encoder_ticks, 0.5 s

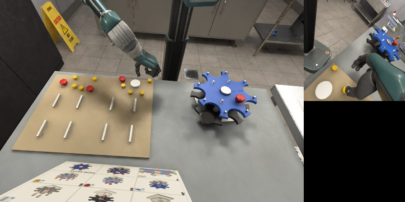R joints 84 93 -111 124 107 -52 -72, 301 -276 120, 0 -8 -100, 3 100 -8, 52, tips 15 13 124, 24 80 125, 6 80 125, -10 40 66, -21 39 59. Torso joints 821. Base. Camera 808 -357 611, -58 13 -81, 17 98 4
2999,3112,783,3458,3266,1456,1233,52,15,13,124,24,80,125,6,80,125,-10,40,66,-21,39,59,821,0,0,2048

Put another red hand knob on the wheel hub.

2928,3138,765,3321,3274,1230,637,52,14,13,124,24,81,125,6,81,125,-10,40,66,-21,39,59,821,0,0,2048
